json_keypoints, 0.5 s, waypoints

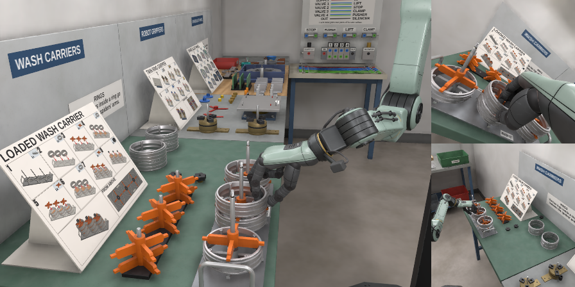R 471 346 96, 29 -5 -96, 94 -16 29, 12, tips 19 41 148, 30 72 150, 7 73 150, -14 52 68. Base. Camera 449 1183 543, 16 -92 -35, -99 -16 -2
{"arm": {"points": [436.5, 352.0, 210.7, 456.0, 348.4, 91.3, 486.2, 343.2, 100.7], "thumb": [18.9, 41.5, 147.9], "index": [29.9, 72.2, 150.4], "middle": [7.0, 73.1, 149.5], "ring": [-13.5, 52.0, 67.7]}, "base": [0.0, 0.0, 0.000]}

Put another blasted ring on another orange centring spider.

{"arm": {"points": [436.4, 352.0, 227.7, 446.8, 350.1, 105.5, 495.4, 341.7, 120.6], "thumb": [19.6, 30.6, 148.3], "index": [30.3, 81.5, 149.7], "middle": [7.7, 82.1, 149.5], "ring": [-13.5, 48.5, 78.9]}, "base": [-0.1, 0.0, 0.000]}
